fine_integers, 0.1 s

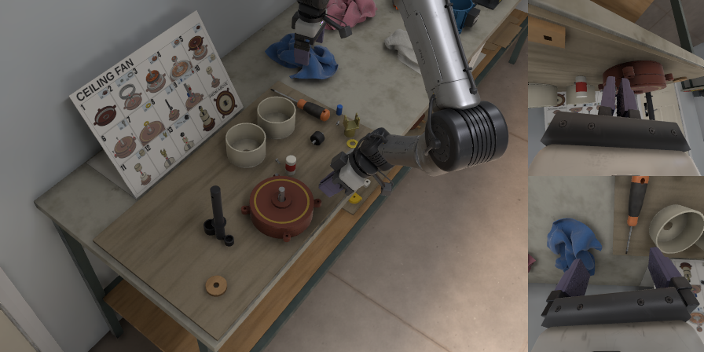R 61 -56 184, 0 0 -100, 67 74 0, 94. L 141 319 70, 59 -19 -79, 54 82 20, 8. Base. Camera 525 1046 1105, -18 -60 -78, -96 29 0
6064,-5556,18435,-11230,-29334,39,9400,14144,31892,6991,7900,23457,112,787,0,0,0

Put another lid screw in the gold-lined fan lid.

6021,-5571,18458,-11230,-29333,48,9400,15116,33553,7071,5620,23028,-1644,0,5,4,1
